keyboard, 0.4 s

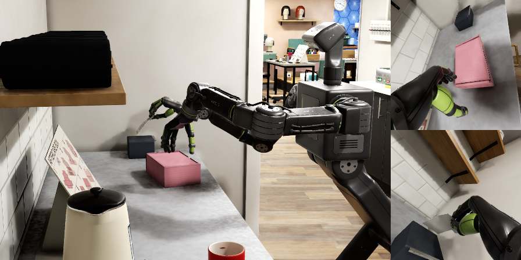R -182 402 2270, -83 55 13, -56 -82 -10, 0, tips 15 41 124, 21 52 125, 4 52 124, -12 47 121, -27 50 110. L -47 436 1796, 3 99 -11, 73 -9 -67, 80, tips 15 0 124, 21 -95 126, 4 -94 125, -13 -94 122, -28 -96 107. Base. Camera 576, 0 20 98, 100 0 0

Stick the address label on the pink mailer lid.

R> d9 s28 q1 thumb 1 -1 0
